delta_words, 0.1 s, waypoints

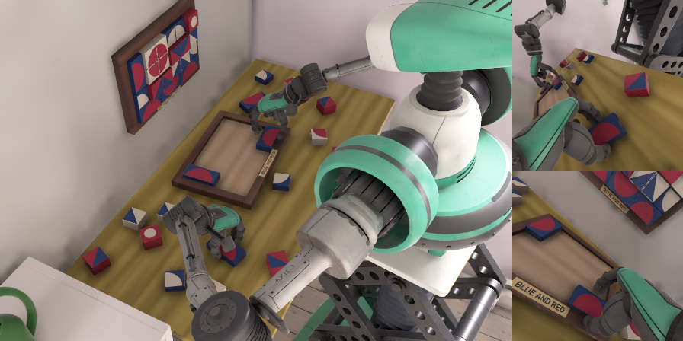R 46 997 1118, -1 100 0, -92 0 39, 49, tips 16 14 125, 23 79 126, 6 79 126, -10 42 57, -22 41 51. L -56 1022 753, 0 100 0, -64 0 -77, 40, tips 15 -17 125, 23 -72 126, 6 -72 126, -10 -40 66, -22 -39 59. Base. Camera 1045, 1 72 70, 100 -1 0

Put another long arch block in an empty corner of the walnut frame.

R up 10 away 15 tipaway 0 open 8t499497500i500505500m500504500r500498505l501499504 L up 2 ccw 1 close 14t500490498i500503499m500503498r500500498l501500498 B500500500
